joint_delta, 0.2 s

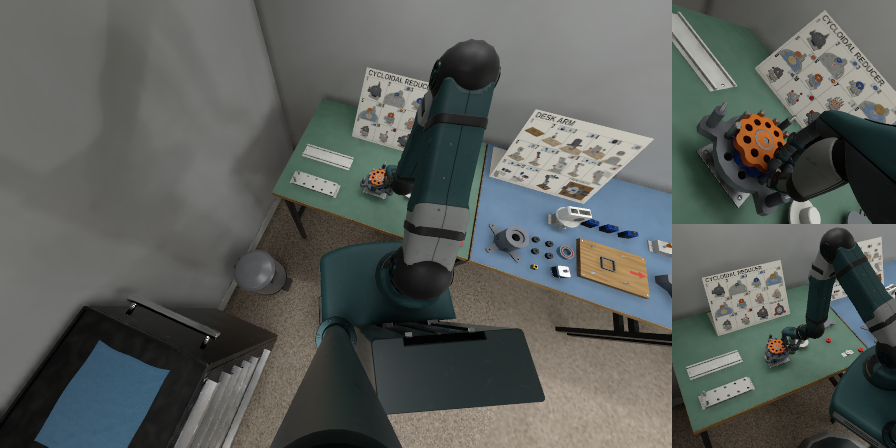R joints 13 50 133 -42 -2, 477 -79 112, 3 -3 -100, 98 -19 4, 1, tips 15 38 124, 24 54 126, 7 54 125. Torso joints 801. Base. Camera -4 169 926, 36 -2 -93, -7 -100 0

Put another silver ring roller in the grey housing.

R500500500500500502t500498500i500502500m500502500 B500500500
